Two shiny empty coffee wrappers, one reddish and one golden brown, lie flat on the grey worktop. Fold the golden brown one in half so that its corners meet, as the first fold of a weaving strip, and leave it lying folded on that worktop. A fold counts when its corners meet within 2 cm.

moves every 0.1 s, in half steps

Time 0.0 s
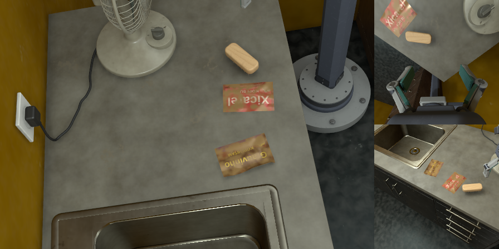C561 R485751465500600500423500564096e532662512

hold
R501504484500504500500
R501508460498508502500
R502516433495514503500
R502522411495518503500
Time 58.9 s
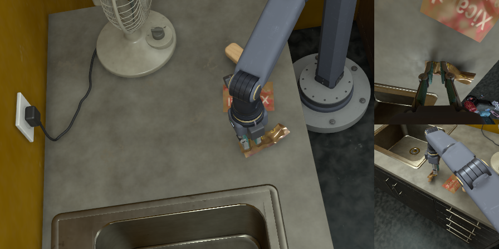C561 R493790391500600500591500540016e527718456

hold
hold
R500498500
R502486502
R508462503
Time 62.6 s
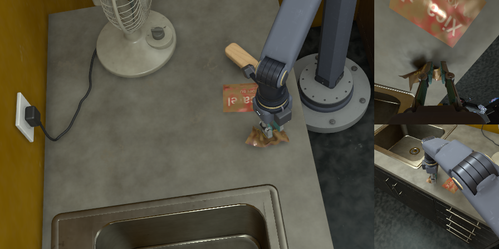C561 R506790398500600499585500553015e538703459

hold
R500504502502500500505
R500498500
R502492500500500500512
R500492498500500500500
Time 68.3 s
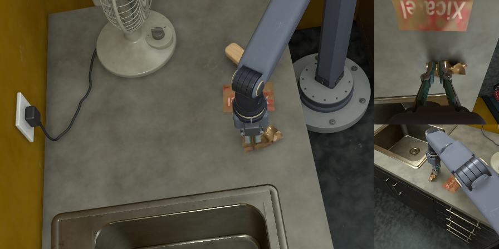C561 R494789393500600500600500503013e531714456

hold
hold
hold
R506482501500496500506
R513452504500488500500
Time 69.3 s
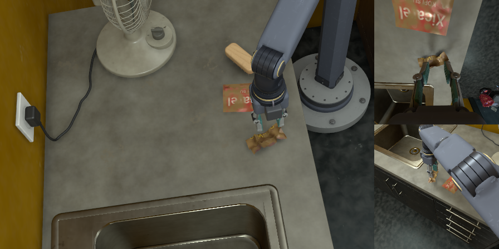C561 R504778396499600499598501518034e539702459

hold
hold
hold
hold
R501506504500486500496
R503510507500472500492
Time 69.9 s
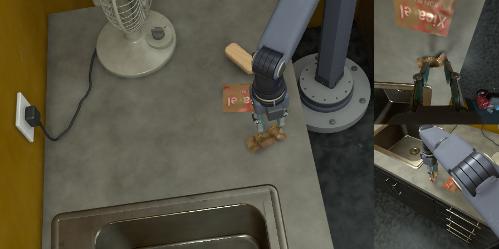C561 R504780397500600500597500525034e539702459

R503512507500468500500
R503514507500470500500
R501516504500482500500
R502520500
R503522496
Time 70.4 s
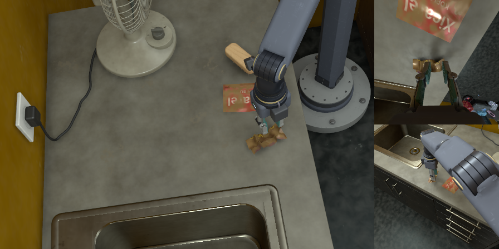C561 R505784398500600500591500542026e539702459

R503520494
R503518494
R501518494
R501516496
R502512498
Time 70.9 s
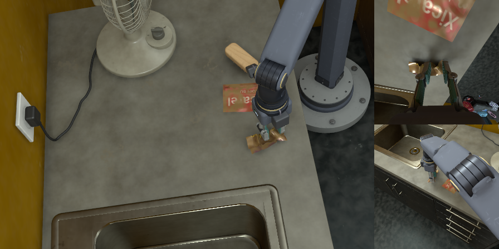C561 R505789396500600500591500542026e539706458

R503510496
R500512498500500500493
hold
R500506502500500500490
R499506504
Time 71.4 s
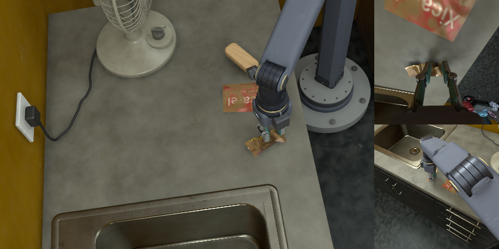C561 R505790396500600499591501542023e539706457

R499506504502500500490
R499508504502500498490
R500506502
hold
R502506502500500500497
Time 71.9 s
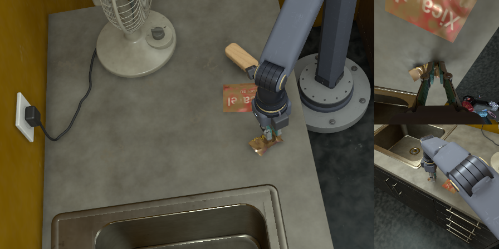C561 R505790396500600500591500541010e538706457

hold
R502506500
hold
R500504500502500500507
R500500500
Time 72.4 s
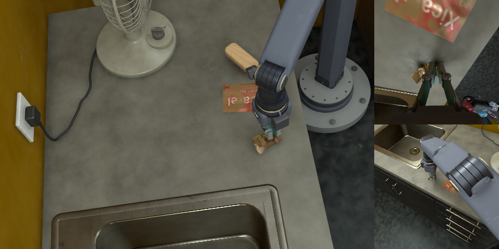C561 R505790396500600500591500541006e538706457

R502494500500500500520
R502492498
R500496498
hold
R498496502500500500506
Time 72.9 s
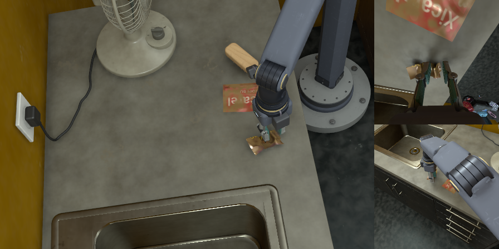C561 R505789396500600500591500541027e539706458

R496474501
R492452501500500500504
R477454502
R466466506
R477482504
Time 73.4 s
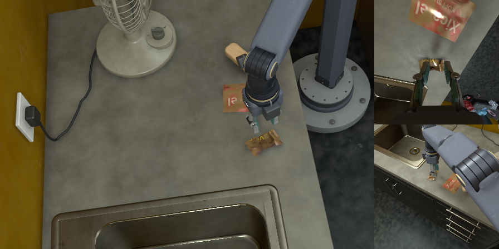C561 R500779397500600500591500541034e536703460

R492494501
hold
hold
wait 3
R500510488500500500516
R498518477
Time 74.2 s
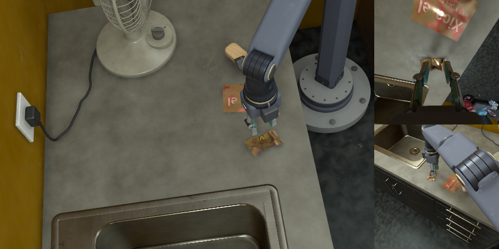C561 R500780395500600500591500542034e535704459

R499520482
R502520490
R501520496
R500522498
R500524498
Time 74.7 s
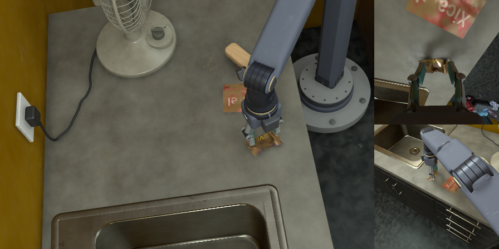C561 R500786393500600500591500542050e534710457

R500522498
R500518498
R502516498
R502512498
R500510498500500500507
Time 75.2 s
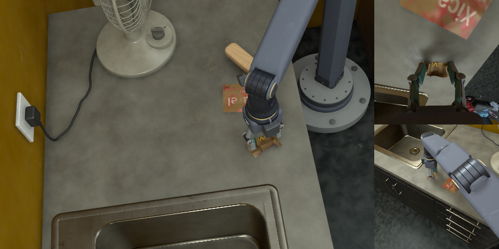C561 R500791392500600500591500542050e534713456

hold
R500504498500500500513
R502506498
R502506500500500500518
R500508500
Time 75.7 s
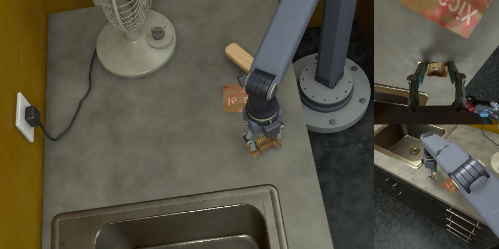C561 R500791392500600500591500542054e534713456

R500508500500500500522
R500508500
R502506500500500500512
R500504500
R500502500500500500504
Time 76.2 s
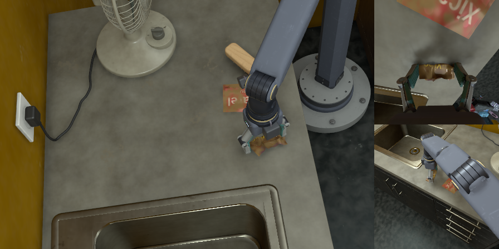C561 R500792392500600500591500541078e534714455

R500504500
R500504500500500500504
hold
R500502500500500500504
R500504500
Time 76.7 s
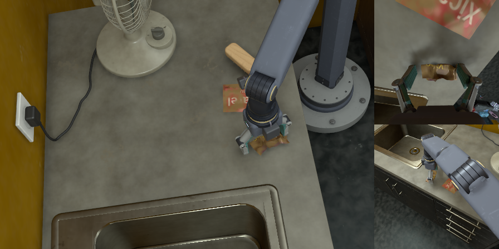C561 R500793392500600500591500541088e533714455

R500504500
hold
R500504500
R500504498
R500502498
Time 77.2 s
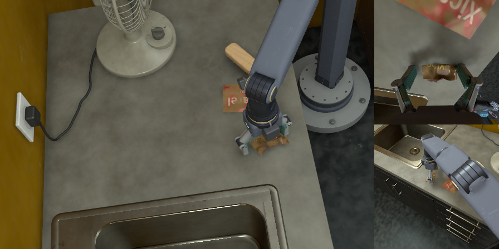C561 R500793392500600500591500542088e533715455

R500492500
R499480504
R497466508
R494458511
R494456511
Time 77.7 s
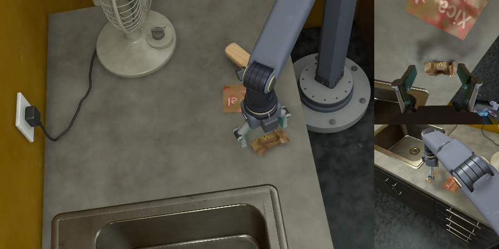C561 R499785394500600500591500541088e534710457

R496458509
R499476506
R500492502
hold
hold
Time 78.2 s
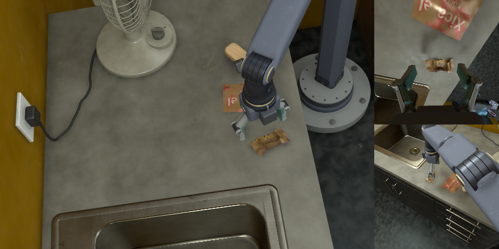C561 R499781395500600500591500541088e534706458

R515502497500500500478
R527502495500498500460
R521500494
R511500494500500500460
R505506493500500500460
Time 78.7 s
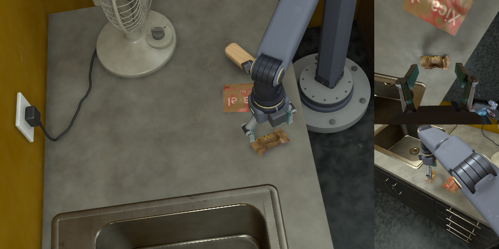C561 R504781393500600500591500542076e536706458

R503510492500500500460
R501506494500500500463
hold
hold
R500500500500500500485
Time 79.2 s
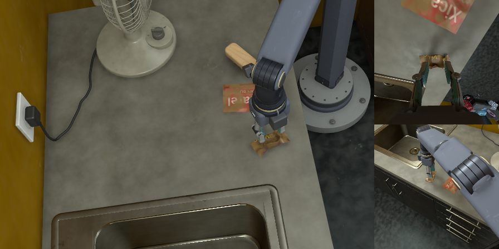C561 R504782392500600500591500542033e536707457

hold
R500502500
R500510500
R500518498500500500505
R502518498
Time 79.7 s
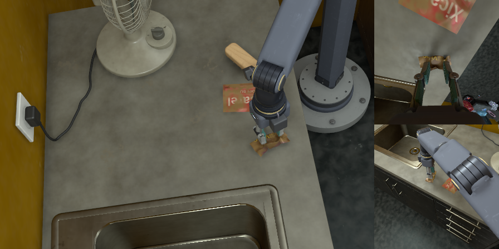C561 R504785392500600500591500542030e536708457

R502512498500500500510
R500512498
R500512500500500500510
R500510500
R500510500500500500504
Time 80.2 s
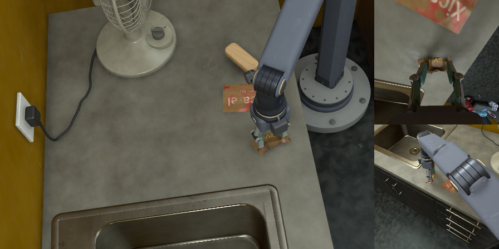C561 R504788392500600500591500542045e536710456

R500510500
R500510500
R500510500
R500510500
hold
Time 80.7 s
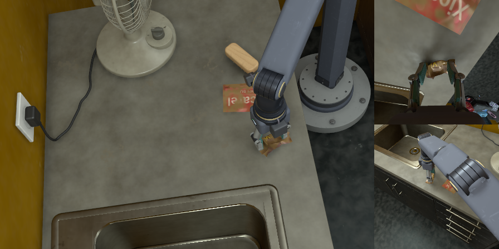C561 R504790392500600500591500542048e536711456

R500502498
R500494500
R500484502
R497470506
R496460511
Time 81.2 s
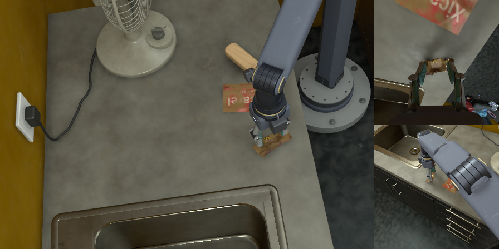C561 R504785393500600500591500542048e536709457

R493460515
R494464513
R494478509
hold
hold
hold
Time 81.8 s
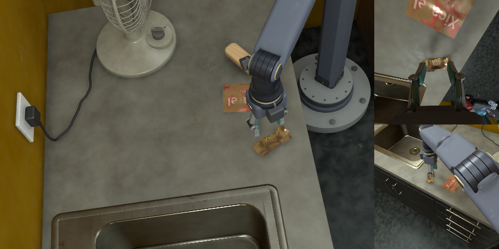C561 R502779395500600500591500542048e536704459

R511508498500488500486
R519514497500476500478
R521518498500472500500
R519518497500474500500
R513512498500484500500
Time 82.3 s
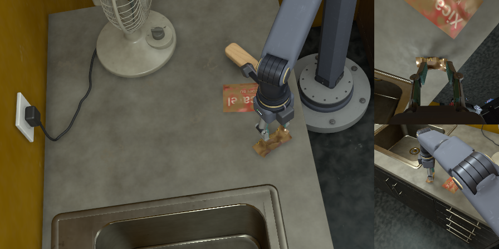C561 R507783395500600500581500559040e538704459

hold
hold
R500500500500500500495
hold
R500502500
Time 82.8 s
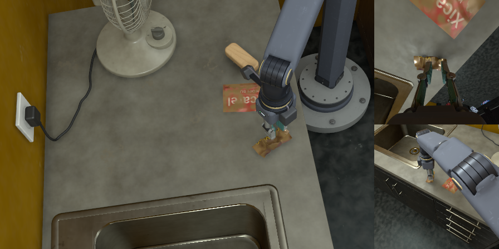C561 R507784394500600500579500561021e538704459

R500510498
R502520498500500500504
R502524498
R500520500
R500516500
